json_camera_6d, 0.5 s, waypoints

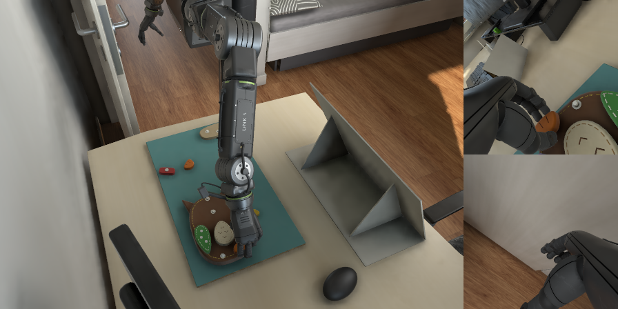R -388 -568 1708, 26 59 77, -90 44 -3, 81, tips 13 -10 103, 18 89 104, 3 90 105, -11 90 102, -24 88 86. L 21 223 844, 0 68 74, -28 -71 65, 21, tips 13 -21 104, 20 -54 105, 5 -54 105, -8 -35 49, -18 -34 44. Base. Camera 1571, 0 -67 -74
{"right": {"position": [-0.388, -0.568, 1.708], "rotation": [0.352, 0.681, -0.642, -0.898, 0.438, -0.027], "gripper": 0.081, "thumb": [0.013, -0.010, 0.103], "index": [0.018, 0.089, 0.104], "middle": [0.003, 0.090, 0.105], "ring": [-0.011, 0.090, 0.102], "little": [-0.024, 0.088, 0.086]}, "left": {"position": [0.021, 0.223, 0.844], "rotation": [-0.959, 0.209, -0.191, -0.283, -0.708, 0.647], "gripper": 0.021, "thumb": [0.013, -0.021, 0.104], "index": [0.020, -0.054, 0.105], "middle": [0.005, -0.054, 0.105], "ring": [-0.008, -0.035, 0.049], "little": [-0.018, -0.034, 0.044]}, "base": [0.000, 0.000, 0.000]}

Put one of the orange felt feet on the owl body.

{"right": {"position": [-0.387, -0.568, 1.709], "rotation": [0.352, 0.679, -0.644, -0.898, 0.439, -0.028], "gripper": 0.081, "thumb": [0.013, -0.010, 0.103], "index": [0.018, 0.089, 0.104], "middle": [0.003, 0.090, 0.105], "ring": [-0.011, 0.090, 0.102], "little": [-0.024, 0.088, 0.086]}, "left": {"position": [0.022, 0.226, 0.847], "rotation": [-0.958, 0.212, -0.194, -0.287, -0.708, 0.646], "gripper": 0.006, "thumb": [0.014, -0.036, 0.101], "index": [0.019, -0.048, 0.104], "middle": [0.005, -0.049, 0.104], "ring": [-0.008, -0.035, 0.048], "little": [-0.018, -0.035, 0.044]}, "base": [0.000, 0.000, 0.000]}
